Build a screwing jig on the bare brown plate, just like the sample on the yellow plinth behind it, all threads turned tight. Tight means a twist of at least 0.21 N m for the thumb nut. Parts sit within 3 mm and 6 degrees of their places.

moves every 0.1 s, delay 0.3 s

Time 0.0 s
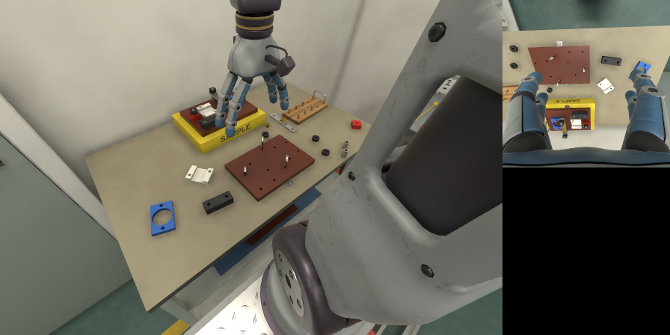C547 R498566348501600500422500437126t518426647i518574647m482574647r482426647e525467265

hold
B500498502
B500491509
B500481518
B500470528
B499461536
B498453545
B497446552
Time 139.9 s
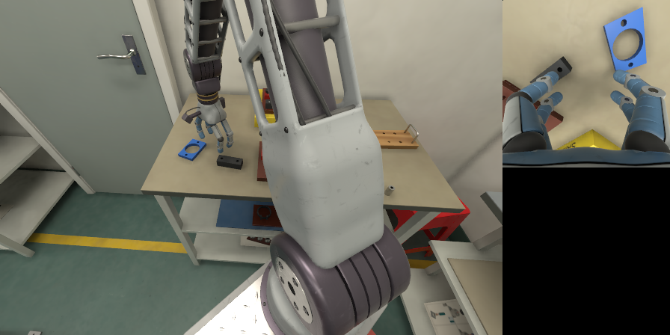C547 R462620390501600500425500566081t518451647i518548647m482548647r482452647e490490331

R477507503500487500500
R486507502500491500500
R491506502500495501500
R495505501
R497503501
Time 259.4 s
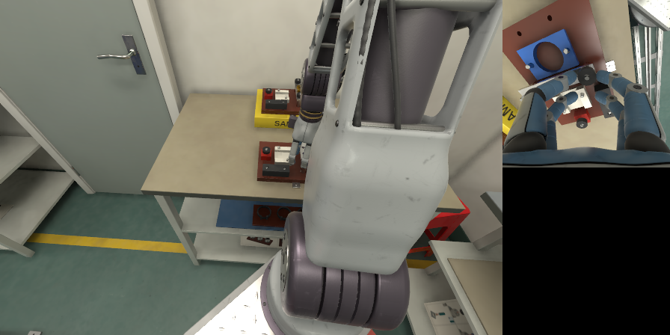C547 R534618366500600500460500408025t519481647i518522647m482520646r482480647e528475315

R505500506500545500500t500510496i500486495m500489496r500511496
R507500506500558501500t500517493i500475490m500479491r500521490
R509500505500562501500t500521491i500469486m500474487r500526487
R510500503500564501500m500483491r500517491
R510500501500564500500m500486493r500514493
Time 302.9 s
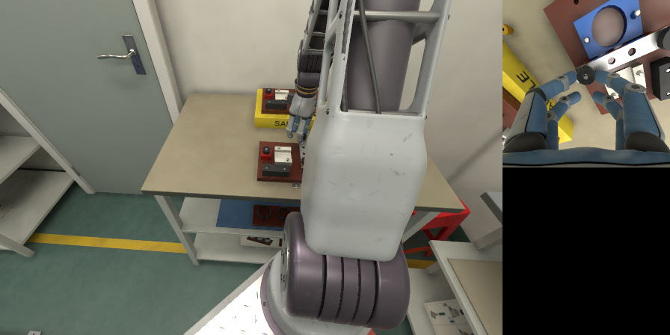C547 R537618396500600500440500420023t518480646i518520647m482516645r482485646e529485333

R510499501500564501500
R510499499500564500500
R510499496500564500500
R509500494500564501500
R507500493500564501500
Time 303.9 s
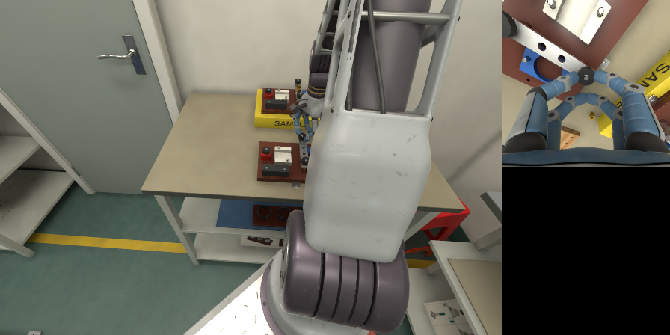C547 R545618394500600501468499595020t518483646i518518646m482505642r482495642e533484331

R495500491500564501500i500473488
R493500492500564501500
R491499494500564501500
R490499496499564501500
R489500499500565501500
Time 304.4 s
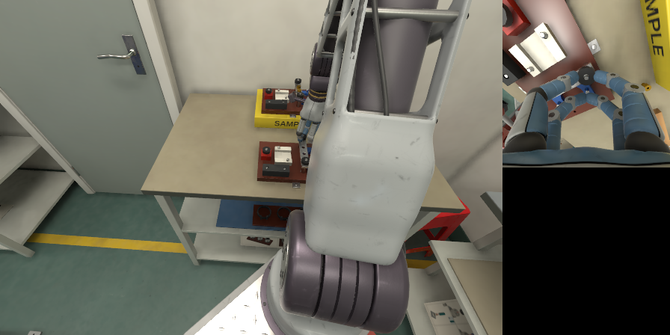C547 R544618389500600501570499571020t519483646i518518646m482505642r482495642e532483329

R489500501500565501500t500517493i500473488m500488494r500513494
R490499503500564500500
R491500505500564501500
R492500506500562501500i500474488r500512494
R500500500500497500500t501517493
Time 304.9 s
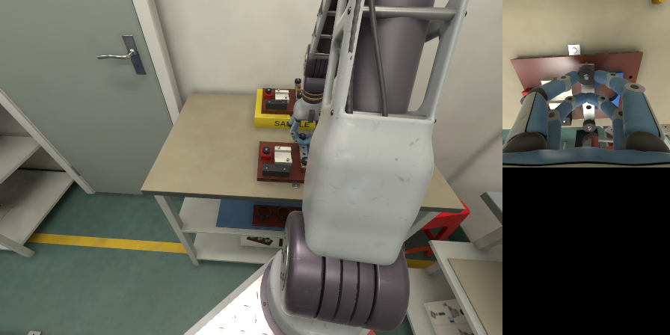C547 R539618388500600500595500469020t518483646i518519646m482505642r482495642e530482329

R503500497
hold
R501500501500496500500
hold
Ri500473488
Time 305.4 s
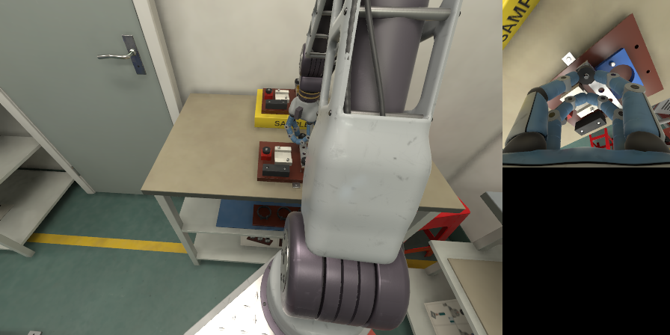C547 R538618389500600500581500442020t518483646i518519646m482506642r482495642e529482329

R500500501500505500500t500526487i500461478m500476485r500524485
R499500502500513500500t500529484i500458474m500473482r500527481
R498500503500518500500t500531483i500457473m500471481r500529480
R498500503500520500500
R498500503500520500500t501530484i500457474
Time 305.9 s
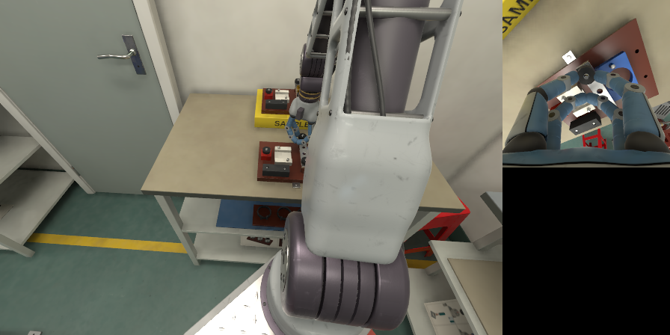C547 R538618389500600500579500438019t518483646i518518646m482505642r482495642e529483329

R498500504501521500500
R500500504501516500500
hold
Ri499457473
hold
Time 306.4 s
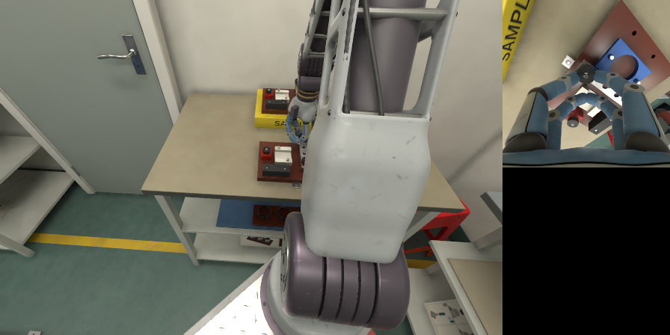C547 R536618390500600500554500416018t517484646i518518646m482505642r482495642e529483330

hold
R502499503500505500500
R502499503500509500500
R502500504500512500500
R502500504501512500500
Ri499458474
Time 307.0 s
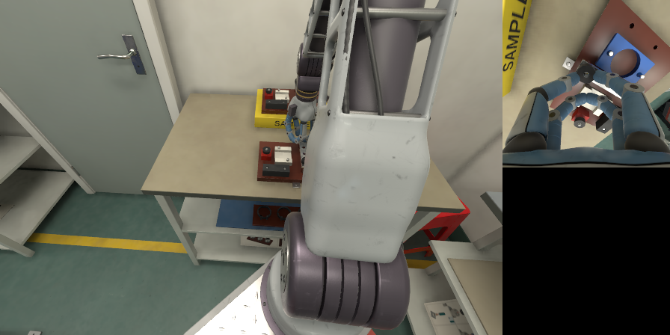C547 R536618390500600500546500411017t517484646i518518646m482505642r482495642e529483330

Ri498458474
R504499503500502499500i498458474
Ri498458473
Ri498458473
Ri498458473
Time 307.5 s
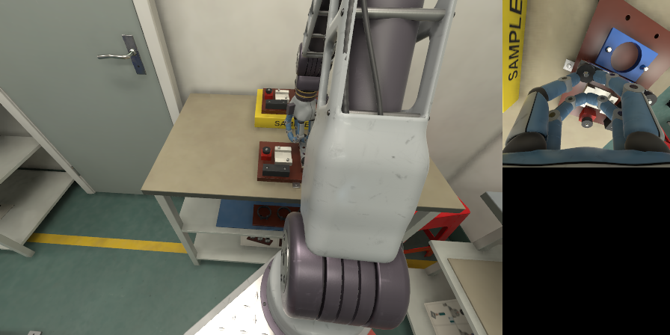C547 R535618391500600500537500407017t516484646i518517646m482505642r482495642e528483330

R504499502t502516494i499476490m500485492r500516492
Rt501500500i500499500m500499500r500501500
R504498502t500499500i500501500m500501500r500499500
hold
Rt501501499i500500499m500500499r500500499
R501500500500500500500t500501499r500500499
R500499500t501497499i500503499m500504500r500496500
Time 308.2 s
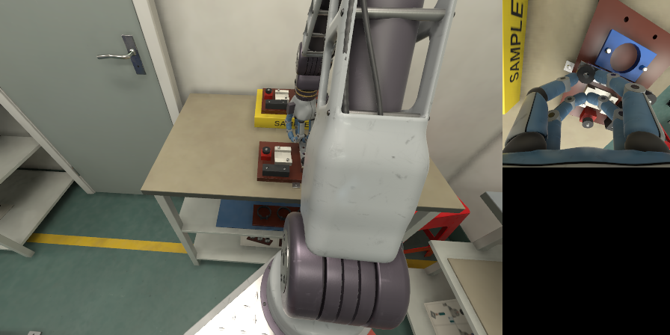C547 R536618391501600500536500407024t516481647i518520647m482507643r482493643e528483330

R500496500t501494500i500505500m500512503r500488503
R500491500t502494500i500505500m500513503r500487503
R500486500t502497500i500502500m500512503r500489503
R503485502500495500500t501501500m500507502r500493502
R507488504500486500500i500499500
R516493509500476500500m500502501
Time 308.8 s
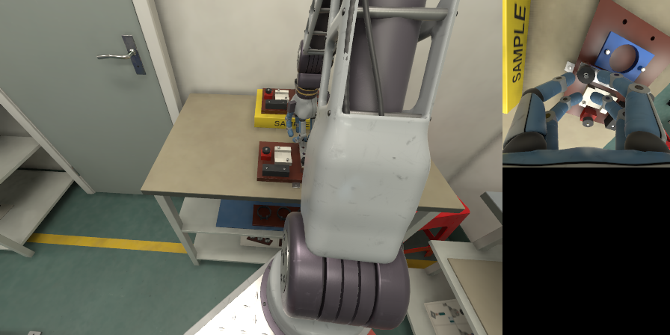C547 R536616391501600500536500407034t517475646i518525646m482518645r482482645e528482328

R525498513500466500500
R533503518500461500500r500499500
R537507520500458500500m500501500
R539510521500458499500
R539512522500458499500
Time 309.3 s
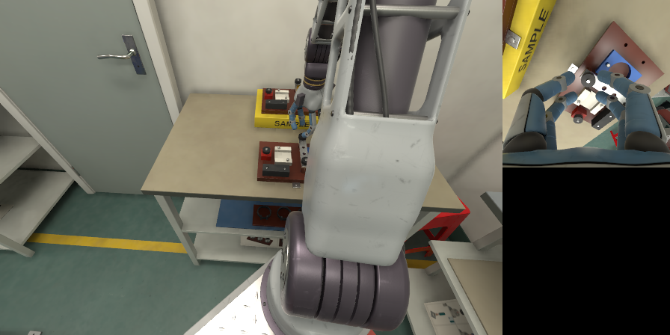C547 R544612395500600500568500426032t518476646i518524646m482523646r482477646e533483329

R538514521500458499500
R538515521500458500500
R533515518500461500500
R526514514501467499500
R517512509501475499500
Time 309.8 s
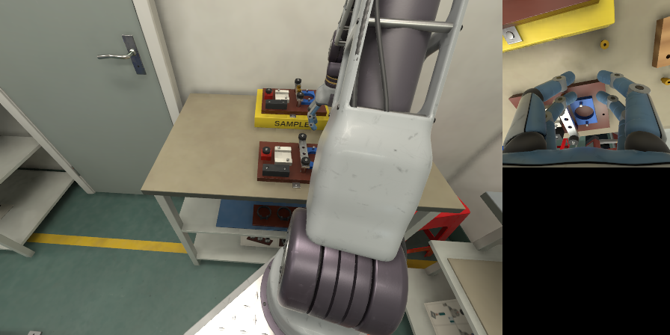C547 R563617406500600500599500490032t518476646i518524646m482524646r482476646e543492339

R510509506501484500500
R505507503500491500500
R503504501
R501503501
R501502500500500500500
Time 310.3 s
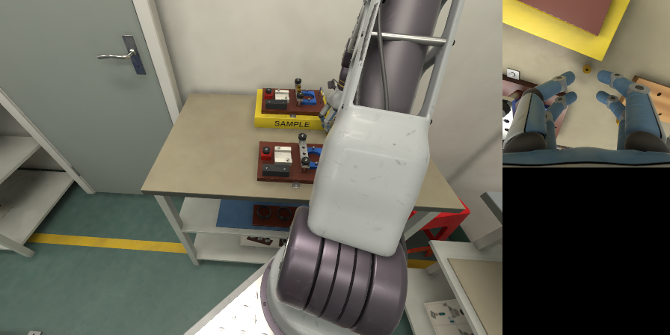C547 R573623411500600500594500534032t518476646i518524646m482524646r482476646e548498344

R500501500
hold
hold
hold
hold
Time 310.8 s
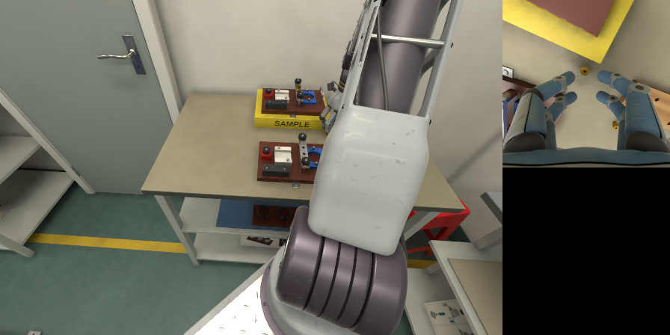C547 R573624412500600500593500536032t518476646i518524646m482524646r482476646e548499345

hold
R500505500t500502500i500498500m500497500r500503500
R500510499t500504500i500496500m500495500r500504500
R500514499500499500500r500504500
R500514499t500503500i500496500r500503500
R500512499i500497499m500496499r500504499
R500509499t500508497i500487496m500487495r500513495
Rt500501500i500499500m500500501r500500501
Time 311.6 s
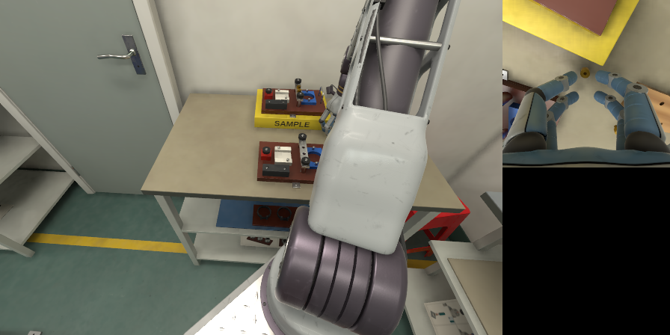C547 R573629411500600500593500537024t518480646i518521646m482519646r482480646e549501347

Rt500503499i500496499m500495499r500504499
R500500500t500497502i500505503m500506503r500494503
Rm500504501
hold
Rt500501500i500499500m500499500r500501500
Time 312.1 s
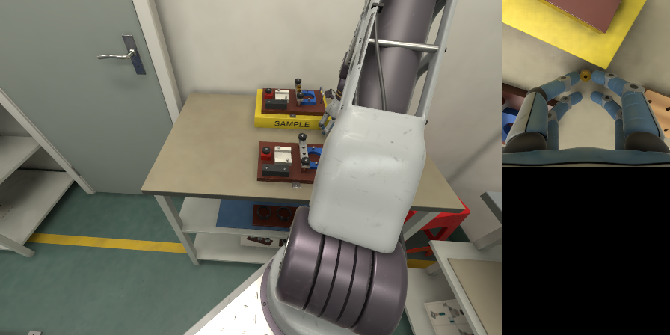C547 R573631411500600500593500537016t518484645i518515645m482514645r482486645e550502348

Rt500505500i500495500m500495500r500505500
Ri500494500
Rt500505500i500494500m500495500r500505500
Rt500501500i500497499m500499500r500502500
Rt500504498i500493497m500495498r500505498
Rt500507497i500489495m500492496r500509496
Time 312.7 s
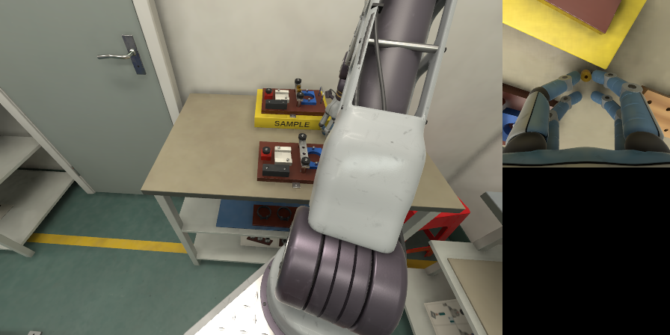C547 R573631411500600500593500537014t518485647i518515647m482513647r482486647e550502348

R500499500r500508496
R500497500t500508497m500494498r500506498
R500494500
R500492500
R499491499500497500500
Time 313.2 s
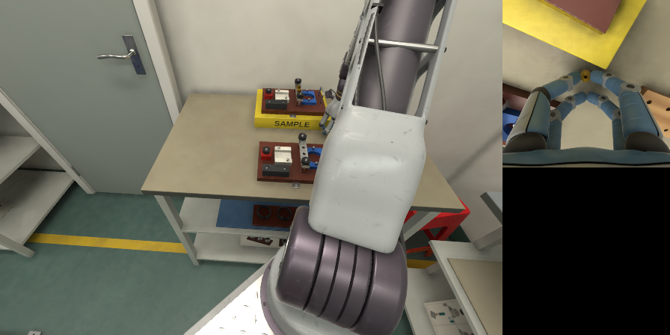C547 R573631411500600500593500537011t518486647i518513646m482507644r482494644e550502347

R497491497500494500500
R493489493499486499500
R489487488499479499500
R482484480498470499500
R476482473498463498500
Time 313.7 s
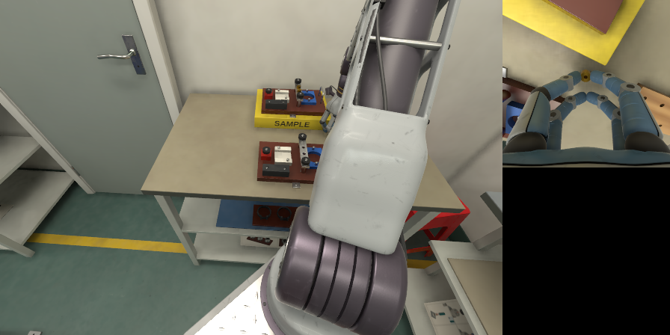C547 R572627410500600500591500542011t518486647i518513646m482507644r482494644e548499345

R472481468498459498500
R471483466498458498500
R470485465498458497500
R469487465499458497500
R470489466499458497500
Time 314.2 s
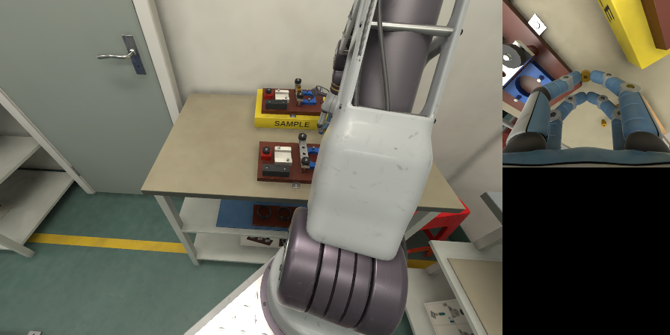C547 R562619398503600498552500585011t518486647i518513646m482507644r482494644e540487334

R472491467499459498500
R477495473500464498500
R483498480500471498500
R489502488500479499500
R493503492500486500500
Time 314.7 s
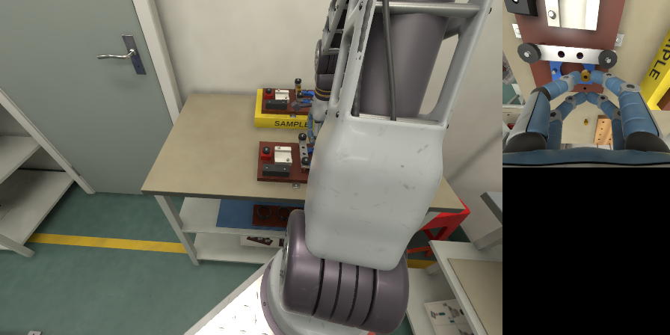C547 R548613381508600502483500599011t518486647i518513646m482507644r482494644e530477319

R497504496500493500500
R498503498
hold
R500501500
hold
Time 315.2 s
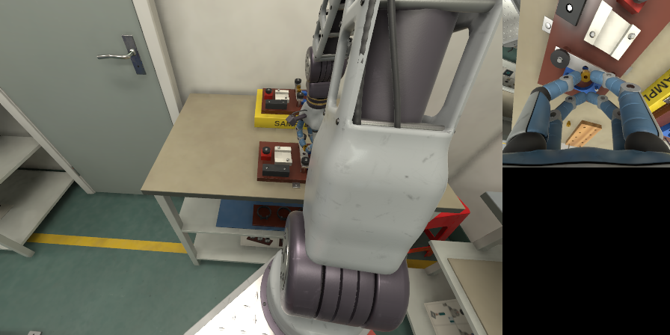C547 R543614377509599505456500590011t518486647i518513646m482507644r482494644e529476317

hold
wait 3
R500501500
R500503500
R500505500
R501506501
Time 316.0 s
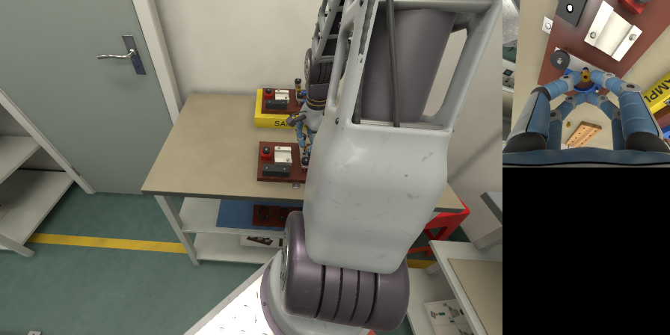C547 R543614377509599505456500590011t518486647i518513646m482507644r482494644e529476317

R501506501
R500505500
hold
R499502499499500501500
R501504500498500504500
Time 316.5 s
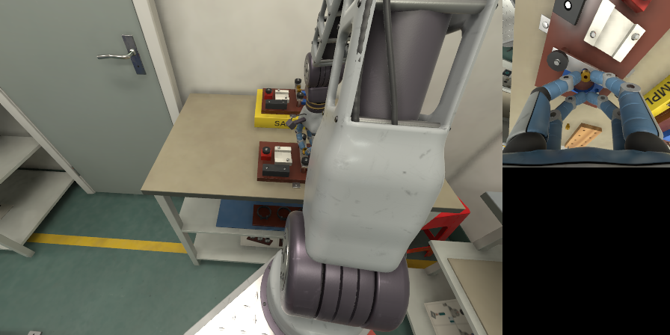C547 R543617377509599505456500590011t518486647i518513646m482507644r482494644e529477319

R502505501497500506500
R502503502
R501501501t500509496i500491497
R500500500
hold
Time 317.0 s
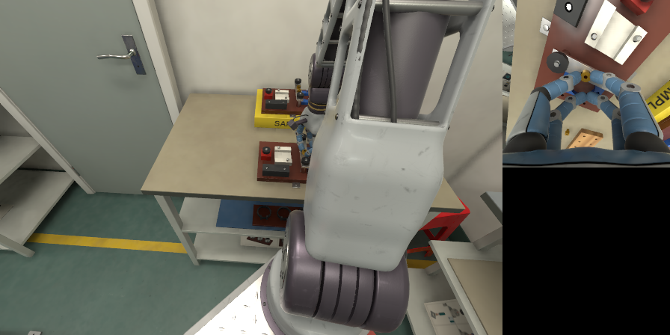C547 R544619377503600502456500590011t518486647i518513646m482507644r482494644e531479322

Rt500508497
Rt500503499i500495499m500498499r500502499
R500501500t500499500i500499500m500501500r500499500
Ri500501500
Rm500501500r500499500
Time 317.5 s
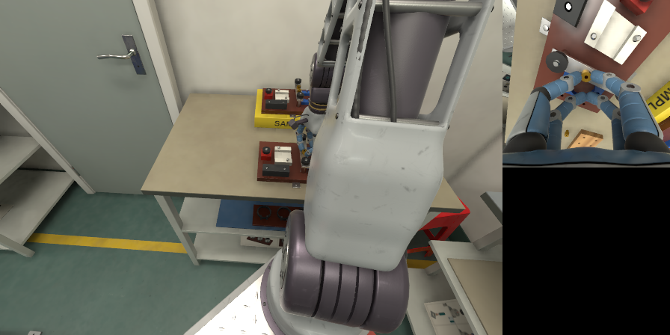C547 R544619377503600502456500590011t518487646i518514647m482507644r482494645e531479322

Rt500500499i500502500m500501500r500499500
R500501500t500499500i500502500m500502500r500498500
Rt500496500i500505500m500504500r500496500
Rt500496500i500506500
R500499500t500496500i500506500
